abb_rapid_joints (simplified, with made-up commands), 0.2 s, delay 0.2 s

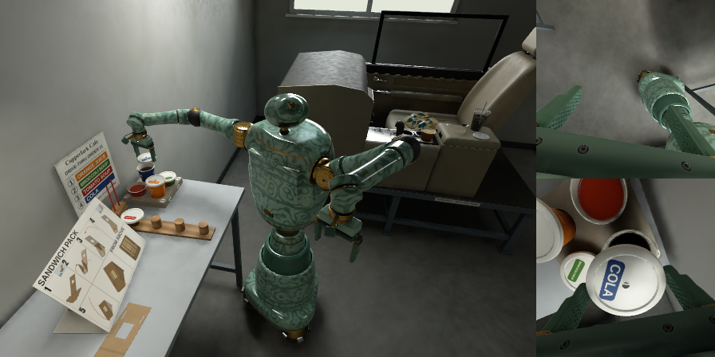R joints 99 88 -89 61 -128 114 -82, 346 -705 181, 0 1 -100, 30 -95 -1, 96. L joints 14 132 -3 105 164 -103 41, 353 448 372, 0 0 -100, 0 -100 0, 110. Torso joints 345. Base. Camera 955 739 1072, -60 -55 -58, -68 73 1
T_ROB_R: MoveAbsJ [98.8,87.8,-89.2,61.3,-128.4,113.8,-81.7], v10, fine, tool0;
T_ROB_R: g_MoveTo 96.4;
T_ROB_L: MoveAbsJ [13.5,132.3,-2.7,104.9,164.1,-102.7,41.3], v10, fine, tool0;
T_ROB_L: g_MoveTo 110.0;
Set_torso [345.2];
Set_base [0.0,0.0,0.0];

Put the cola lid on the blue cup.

T_ROB_R: MoveAbsJ [98.6,86.6,-89.0,57.7,-128.8,113.2,-84.8], v80, fine, tool0;
T_ROB_R: g_MoveTo 93.0;
T_ROB_L: MoveAbsJ [13.4,132.3,-2.7,104.9,164.1,-102.7,41.3], v10, fine, tool0;
